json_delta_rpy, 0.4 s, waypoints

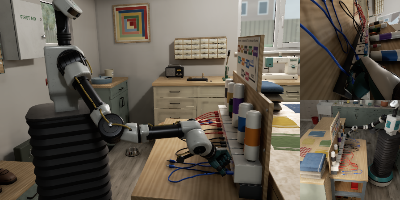R 548 -518 75, 48 -35 -80, 58 81 -1, 0, tips 19 38 106, 19 51 107, 7 45 65, -10 43 58, -22 42 52. Base. Camera -15 -1289 593, 30 93 -22, 95 -32 -4

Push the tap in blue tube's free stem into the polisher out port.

{"arm": {"position": {"x": -1.9, "y": 2.1, "z": 15.4}, "rotation": {"roll": 0.0, "pitch": -0.1, "yaw": 0.0}, "grip": 0.17, "thumb": {"thumb_x": -1.4, "thumb_y": -13.3, "thumb_z": 0.9}, "index": {"index_x": -2.0, "index_y": 16.4, "index_z": 1.0}, "middle": {"middle_x": -1.0, "middle_y": -0.5, "middle_z": 9.3}, "ring": {"ring_x": 0.1, "ring_y": -2.4, "ring_z": 5.6}, "little": {"little_x": 0.6, "little_y": -2.1, "little_z": 4.9}}}
